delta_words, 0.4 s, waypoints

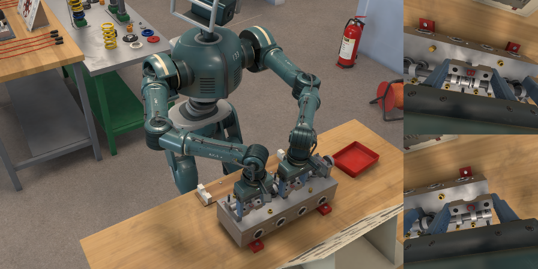R 137 981 821, 0 100 1, -86 1 -51, 75. L 275 982 900, -1 100 1, -86 0 -51, 75. Base. Camera 1162, -1 64 77, 100 2 0

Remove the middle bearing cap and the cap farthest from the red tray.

R right 1 down 55 tipaway 0 close 10 L right 1 down 55 cw 1 close 10 B500500500
